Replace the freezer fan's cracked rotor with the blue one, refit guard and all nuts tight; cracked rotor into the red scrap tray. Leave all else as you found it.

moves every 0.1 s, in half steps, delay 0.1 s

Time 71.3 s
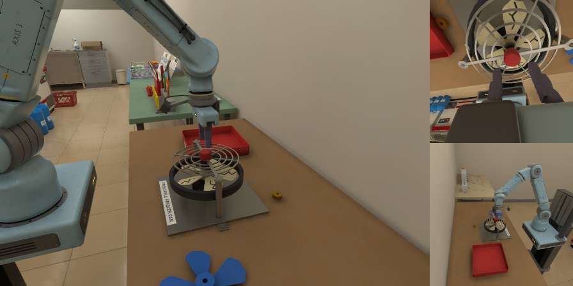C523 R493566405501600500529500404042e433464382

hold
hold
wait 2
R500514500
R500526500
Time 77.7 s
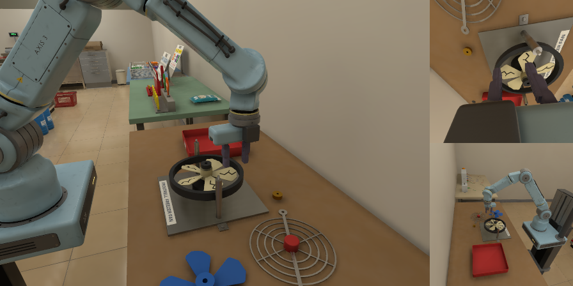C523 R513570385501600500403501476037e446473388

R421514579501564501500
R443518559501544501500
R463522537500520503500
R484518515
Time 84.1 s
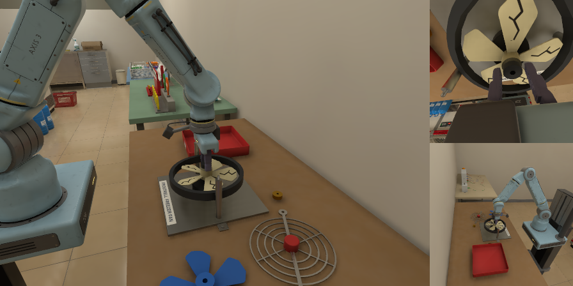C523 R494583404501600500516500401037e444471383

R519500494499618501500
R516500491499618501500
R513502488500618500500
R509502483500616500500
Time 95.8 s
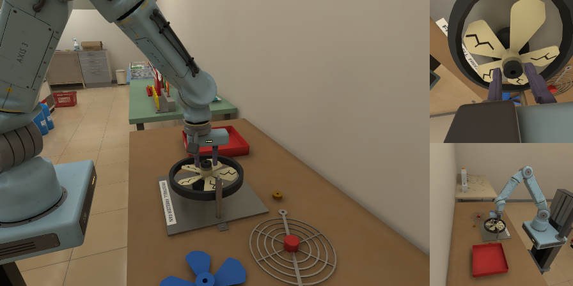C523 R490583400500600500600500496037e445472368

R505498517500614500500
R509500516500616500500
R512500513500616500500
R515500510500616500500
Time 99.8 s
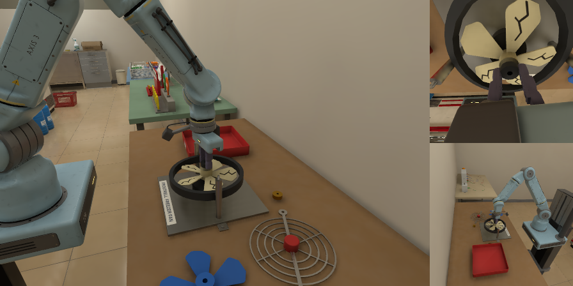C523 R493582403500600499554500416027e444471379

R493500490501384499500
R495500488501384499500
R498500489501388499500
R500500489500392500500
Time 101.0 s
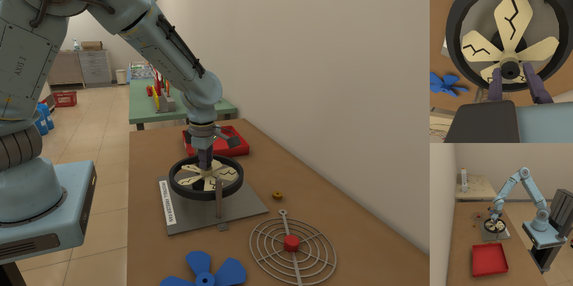C523 R494582397500600500536500593037e448478354

hold
hold
R494500500501538501500
R486500500501576501500
R486500505500594500500
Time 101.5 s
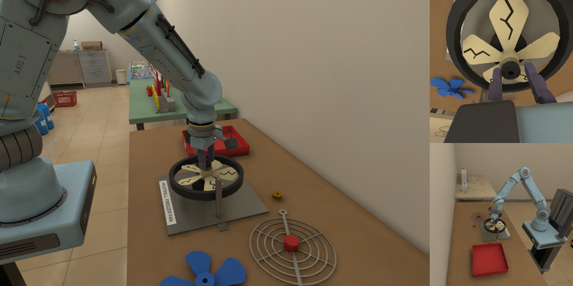C523 R493582396500600500554500584037e448478355

R490500510500600500500
R492500512500602500500
R494498517500606500500
R498500518500608500500
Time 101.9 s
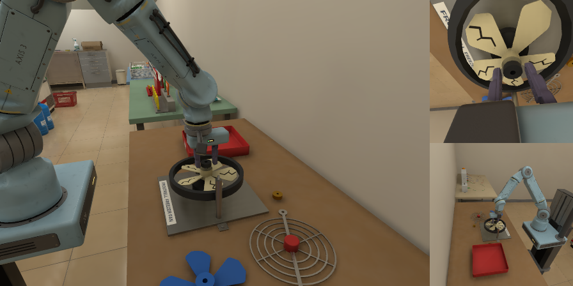C523 R491582399500600500597500524037e445473363

R502500517499610501500
R505500517500614500500
R509500516500614500500e499496537
R512500513500618500500
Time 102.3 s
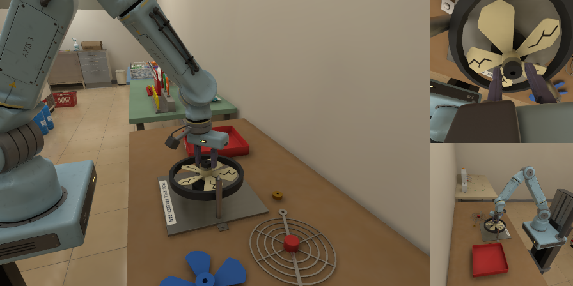C523 R492582403500600500576500435037e444471375

R515500510501620501500
R517500509500618500500
R518500502499618501500
R518500499500618503500
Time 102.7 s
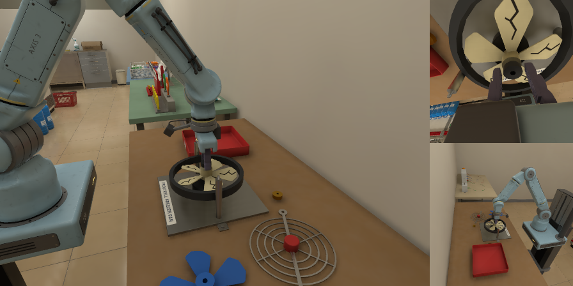C523 R495582404500600500496500400037e444471384

R517500495501616501500
R516500491500616500500
R513500488500616500500
R510500485500618500500
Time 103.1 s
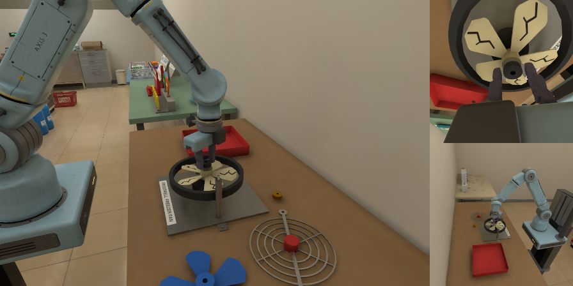C523 R498582403500600500427500432037e444471390

R506502483500618500500e499502525
R503502483501618501500
R499500482501616501500
R495500483499618501500
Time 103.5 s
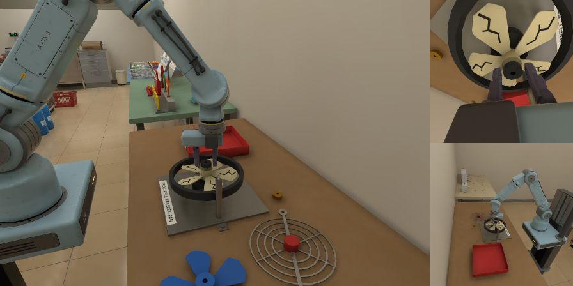C523 R500582399500600501401500515037e443472396

R491500484499618501500
R488500487500612500500
R486500494500596500500
R489500500500572500481
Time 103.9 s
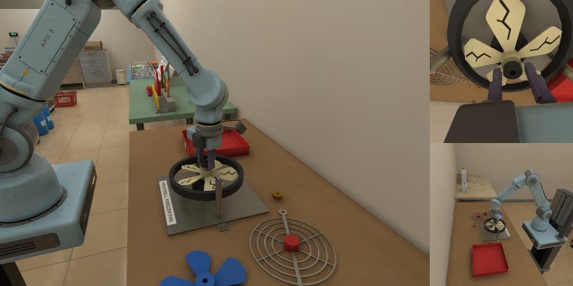C523 R497582396500600500446500584037e441472404

R493500504500534500500
R497500503500506500500
R500500503500492500500
R501500501500478500500
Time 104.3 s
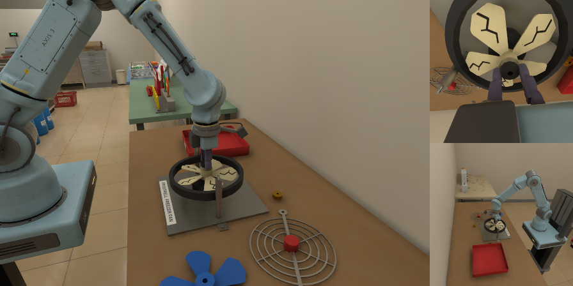C523 R496582397500600500466500594027e440473408

R506500503500456500500
R507500504500430500500e507496466
R508500509500404500500
R507500510500388500500
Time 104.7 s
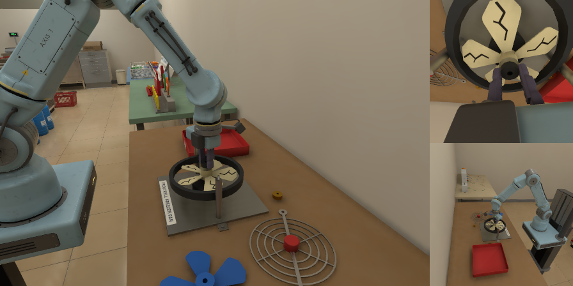C523 R497582397500600500432500573027e441472404

R505500512501386499500
R504500513500384500500
R500500514500384500500
R497500514501384499500
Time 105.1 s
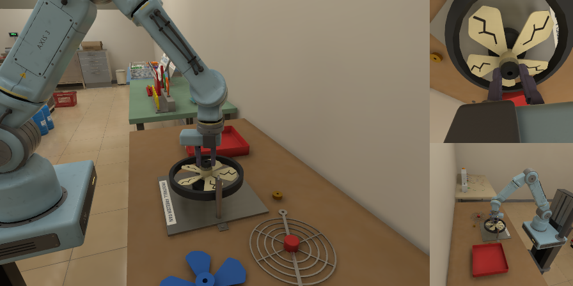C523 R498582400500600500401500483027e443471395

R494500511501386499500
R493500510501384499500
R491500508501386499500
R488500505501386499500e503498459
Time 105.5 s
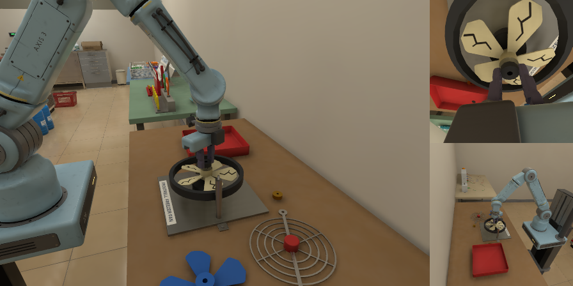C523 R497582403500600500449500414027e443471388

R487500504501384499500e503498456
R487498501501384499500
R487498498501384499500
R487498495501386499500
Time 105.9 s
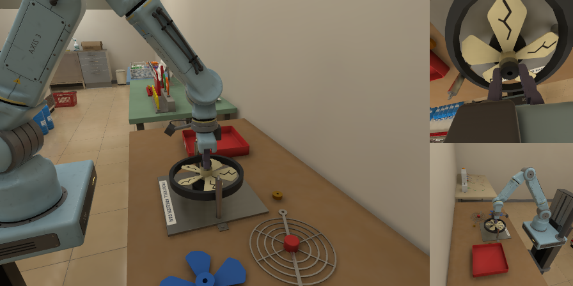C523 R494582403500600499524500403027e444471382

R490496493501386499500
R490496490501384499500
R495494488501384499500
R496494487500392500500
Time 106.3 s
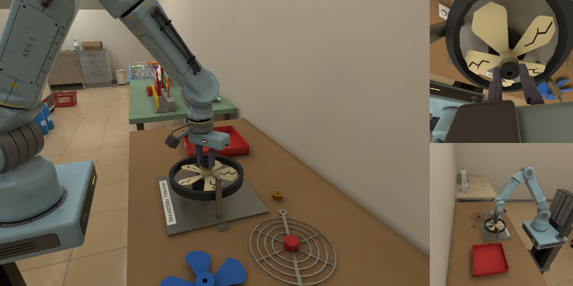C523 R492582401500600500590500456027e444471374

R499494490501408499500
R499494493501432499500e503506468
R499498496500468500500
hold
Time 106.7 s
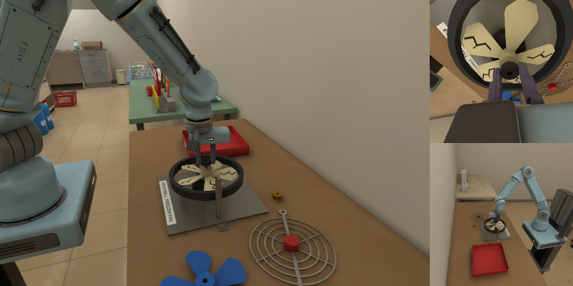C523 R492581399500600500599500515027e445472366

R500502500500500500500
R500500500
R500496500
R500488500
R507482504
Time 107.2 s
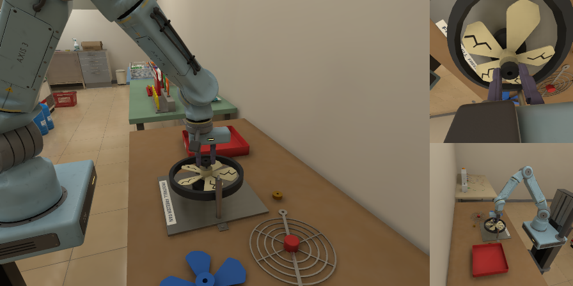C523 R492581399500600500599500516027e445473365

R521482516500502500500
R541486535500520500500
R566492556500554500500
R587496572500582500500
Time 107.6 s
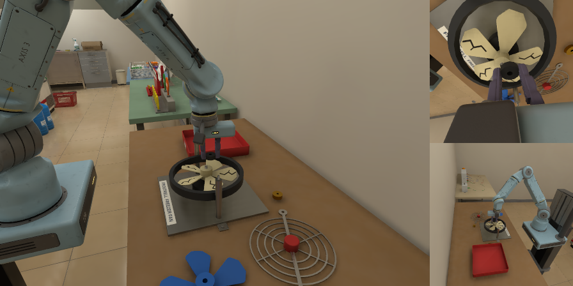C523 R496578403500600500600500509027e446473367

R595500578501594501500
R595504578500598500500
R595514578500600500500
R588536574500600500500e557578576
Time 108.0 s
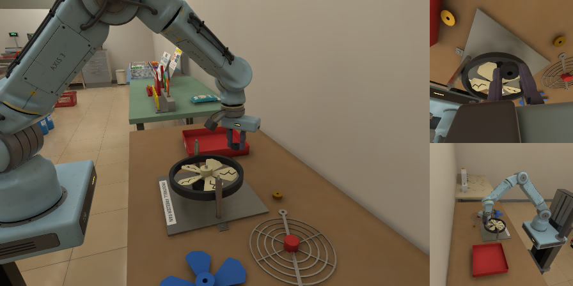C523 R519578421500600500578500437027e461486387

R572570559500602500500
R550594539500592500500
R525600521500574500500
R508592506500552500500
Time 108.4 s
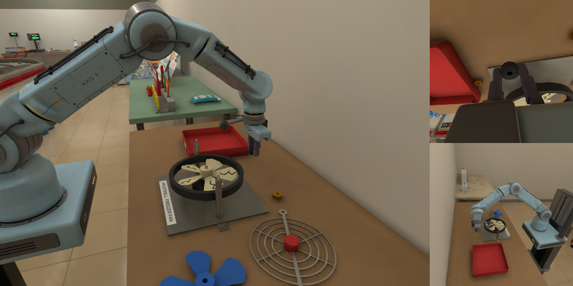C523 R532591432500600500524500403027e469500398

R503566500501526499500
R500536500
R499514499
hold
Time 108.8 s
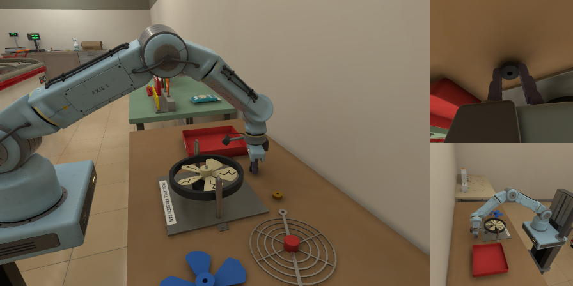C523 R533605433500600501500501400027e473509402

hold
R500500500500500500500
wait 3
R500500500500500500510
R500502500
R499504499
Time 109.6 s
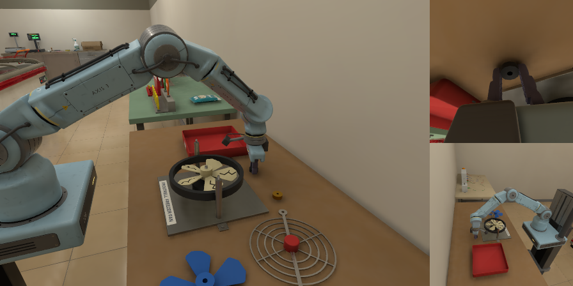C523 R533605433500600500500500400030e473509402

hold
R500494500500500500507
R501476504
R498452504500496500500
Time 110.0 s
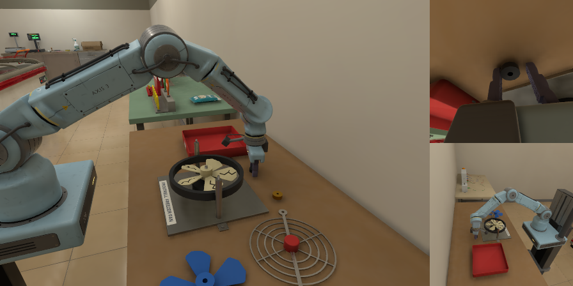C523 R533605433500600500500500400044e472508402

R492422500500482500500
R482402489500472500500
R465402475500466500500
R446414460499464501500
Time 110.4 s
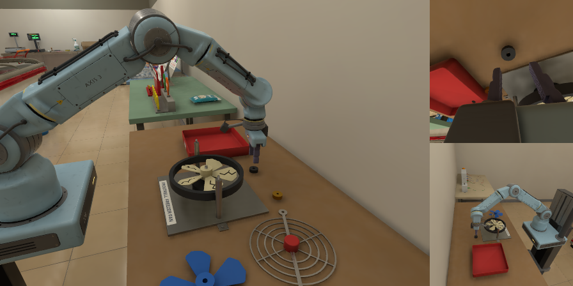C523 R530587432501600500515500401044e465494397

R427438445499462501500
R414462438500462500500
R406484432500462500500
R405498433500464500500
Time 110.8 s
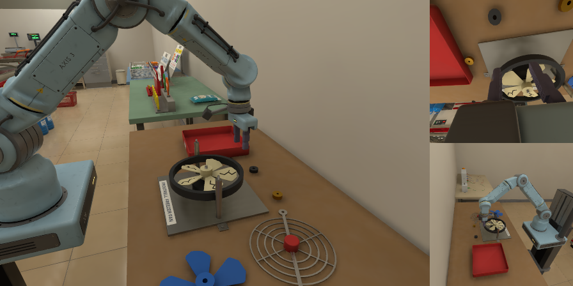C523 R514575420501600500543500410044e452477386

R408504433499466501500
R416506439499470501500e452462454
R441512457500482500500
R464514473
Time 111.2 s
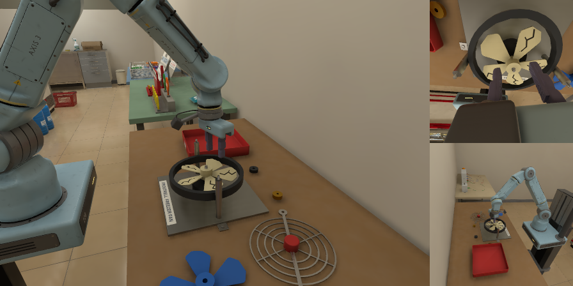C523 R494576406500600500563500422044e442469377

R485510490
R496506496500500503500
hold
R501500501500500500500
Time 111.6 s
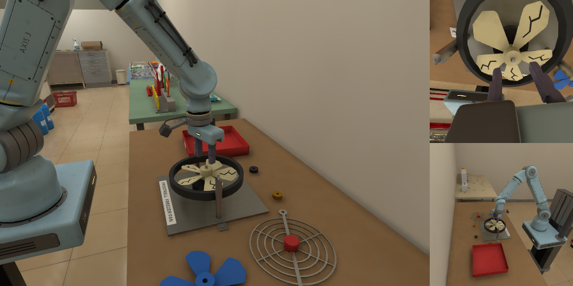C523 R491578404500600500564500423044e441469376

hold
hold
hold
R500518500
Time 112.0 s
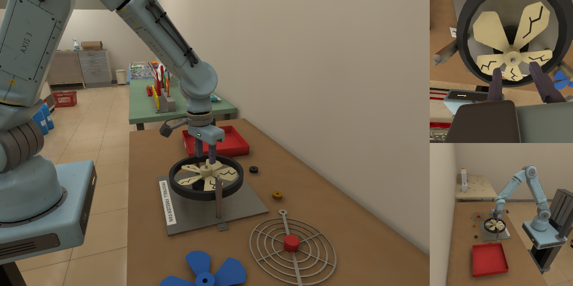C523 R491578404500600500564500423044e441469377

R501534501
R501538501
R500534500
R502524496
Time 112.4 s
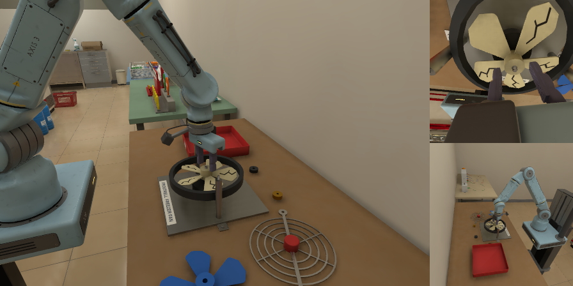C523 R492585404500600500564500423044e445471377

R504514496500500500480
R504506496
R504502496
hold
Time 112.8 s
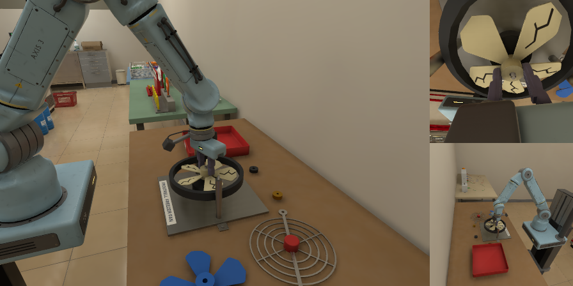C523 R493587403500600500564500423031e447473377

hold
hold
R500490500
R500480500500500500490
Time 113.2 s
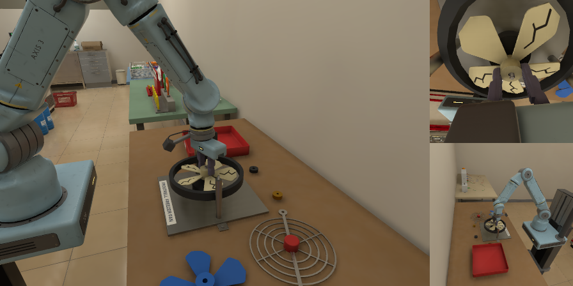C523 R493587403500600500564500423031e447473377

R500472500
R500472500
R500470500
R500470500
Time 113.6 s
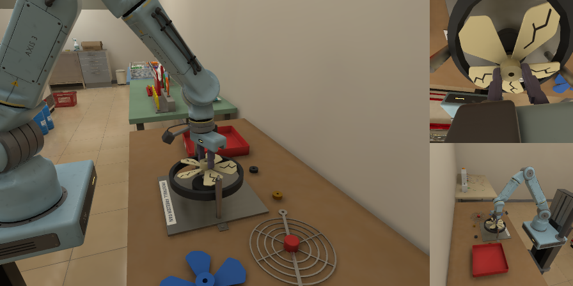C523 R493581403500600500564500423030e444471377

R500468500
R500464500
R499458501
R500454508
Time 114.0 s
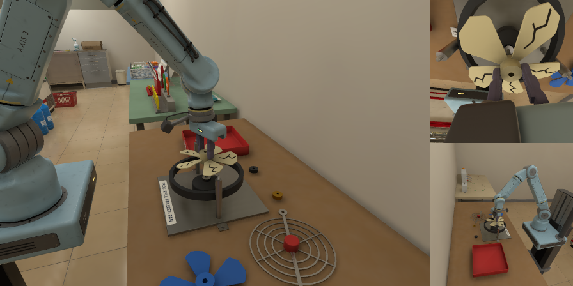C523 R493573403500600500564500423030e438467376

R503452544
R504456581
R505474608
R504490619
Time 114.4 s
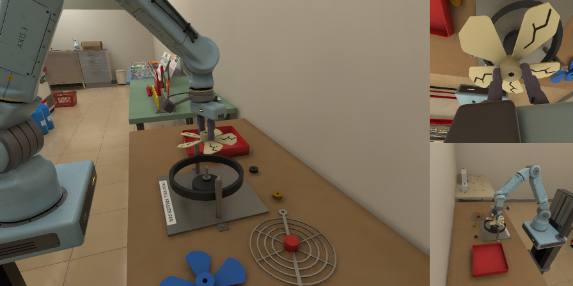C523 R493564415500600500563500423030e436465380

R506500626
R506500623
R506500623
R506500623e533538565
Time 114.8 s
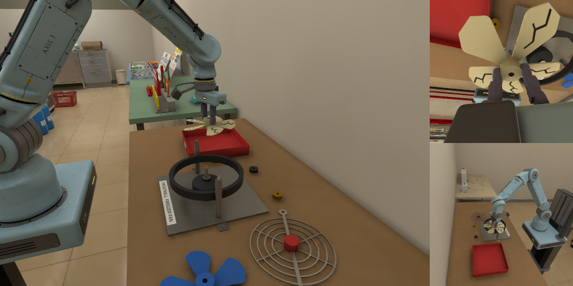C523 R495564442500600500563500423030e442470393

R506502623
R506506620
R504524616
R505546605
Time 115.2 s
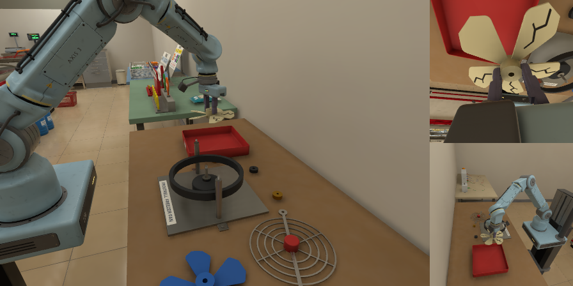C523 R496565469500600500564500423030e448480409

R504576578
R503596550
R502584520
R501558504
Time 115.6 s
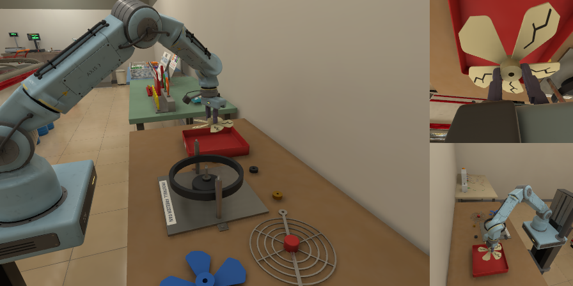C523 R497582484500600500564500423030e454493424

R500528497
hold
R500500500
hold
R500502500
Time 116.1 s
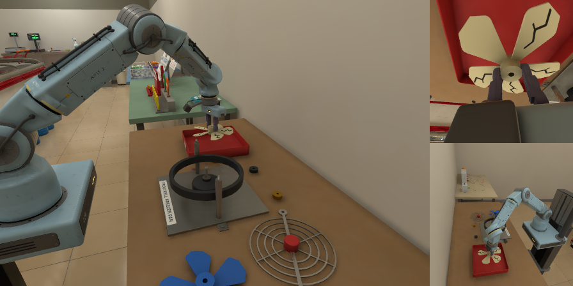C523 R497587484500600500564500423030e456497426

R500514500
R500530500
R500548500
R499558499
